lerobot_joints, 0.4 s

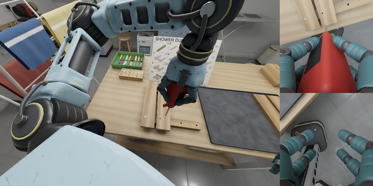R joints 65 80 -59 123 -90 97 -36, 388 -320 150, 0 1 -100, -20 -98 -1, 35, tips 19 -26 131, 19 26 131, -19 26 131, -19 -26 131. L joints 111 35 -77 118 -63 103 10, 330 75 300, 0 0 -100, 20 -98 0, 16, tips 21 16 129, 19 -17 130, -19 -16 129, -19 18 130. Torso joints 741. Base. Head 37 52. Camera 113 45 555, 49 38 -78, 61 -80 0
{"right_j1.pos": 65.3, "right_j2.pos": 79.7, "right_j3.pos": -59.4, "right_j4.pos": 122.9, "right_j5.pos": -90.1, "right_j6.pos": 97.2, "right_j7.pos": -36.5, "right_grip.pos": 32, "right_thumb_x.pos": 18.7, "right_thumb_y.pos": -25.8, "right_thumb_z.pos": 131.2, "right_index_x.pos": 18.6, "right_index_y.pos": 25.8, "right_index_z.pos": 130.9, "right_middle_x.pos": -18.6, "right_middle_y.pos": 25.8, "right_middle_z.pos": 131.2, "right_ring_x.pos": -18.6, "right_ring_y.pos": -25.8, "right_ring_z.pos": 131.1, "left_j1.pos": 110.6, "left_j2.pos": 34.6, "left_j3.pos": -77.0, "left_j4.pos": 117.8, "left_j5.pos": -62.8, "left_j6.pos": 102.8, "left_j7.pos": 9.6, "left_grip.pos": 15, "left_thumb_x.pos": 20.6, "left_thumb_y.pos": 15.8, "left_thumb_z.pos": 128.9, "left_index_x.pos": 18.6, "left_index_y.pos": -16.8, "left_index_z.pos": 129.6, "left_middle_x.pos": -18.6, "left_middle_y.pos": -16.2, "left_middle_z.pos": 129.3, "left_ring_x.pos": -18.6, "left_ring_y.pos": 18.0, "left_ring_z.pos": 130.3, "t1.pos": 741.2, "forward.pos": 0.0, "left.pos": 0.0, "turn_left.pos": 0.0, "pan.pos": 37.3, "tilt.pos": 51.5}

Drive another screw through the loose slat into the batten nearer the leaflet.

{"right_j1.pos": 65.3, "right_j2.pos": 79.6, "right_j3.pos": -59.4, "right_j4.pos": 123.0, "right_j5.pos": -90.1, "right_j6.pos": 97.2, "right_j7.pos": -36.4, "right_grip.pos": 32, "right_thumb_x.pos": 18.7, "right_thumb_y.pos": -25.8, "right_thumb_z.pos": 131.2, "right_index_x.pos": 18.6, "right_index_y.pos": 25.9, "right_index_z.pos": 130.9, "right_middle_x.pos": -18.6, "right_middle_y.pos": 25.7, "right_middle_z.pos": 131.5, "right_ring_x.pos": -18.6, "right_ring_y.pos": -26.2, "right_ring_z.pos": 131.5, "left_j1.pos": 107.1, "left_j2.pos": 44.1, "left_j3.pos": -78.5, "left_j4.pos": 116.7, "left_j5.pos": -67.8, "left_j6.pos": 104.5, "left_j7.pos": 1.2, "left_grip.pos": 1, "left_thumb_x.pos": 18.1, "left_thumb_y.pos": -14.6, "left_thumb_z.pos": 110.8, "left_index_x.pos": 18.6, "left_index_y.pos": 27.0, "left_index_z.pos": 98.5, "left_middle_x.pos": -18.6, "left_middle_y.pos": 28.7, "left_middle_z.pos": 87.4, "left_ring_x.pos": -18.6, "left_ring_y.pos": -26.2, "left_ring_z.pos": 100.2, "t1.pos": 741.3, "forward.pos": 0.0, "left.pos": 0.0, "turn_left.pos": 0.0, "pan.pos": 37.3, "tilt.pos": 51.5}
